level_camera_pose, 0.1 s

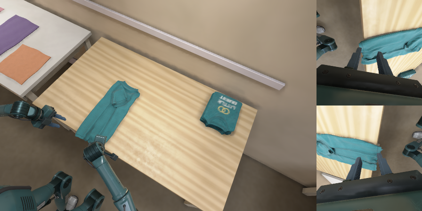R -261 911 242, -14 92 37, -21 34 -92, 40. L -500 912 366, 40 91 8, 64 -35 68, 40. Base. Camera 1844, 3 89 46, 100 -3 0
R435728311486592537479534408040 L375728341540591508564465568040 B500500500

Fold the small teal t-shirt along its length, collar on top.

L375728342540591508565465568040 B462500500
